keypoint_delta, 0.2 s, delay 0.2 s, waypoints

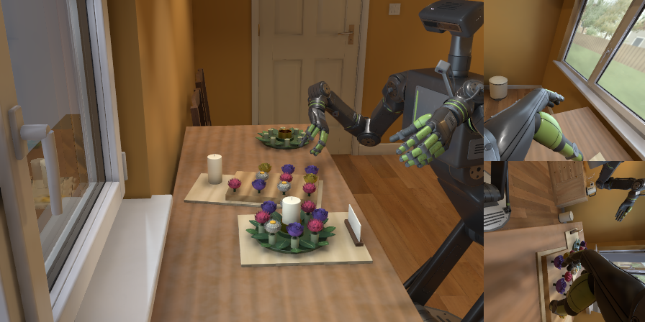R 228 631 1763, -54 81 -25, 42 0 -91, 69, tips 15 5 124, 24 89 126, 6 88 125, -10 40 66, -21 39 60. L 345 396 1119, -84 53 7, 12 6 99, 96, tips 15 12 123, 21 -106 124, 4 -106 125, -13 -107 122, -28 -104 102. Base. Camera 1585, 0 36 93, 100 1 0

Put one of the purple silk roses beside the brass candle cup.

R497498450499501458544499476t500499500r500500499l500500500 L499500500 B500500500
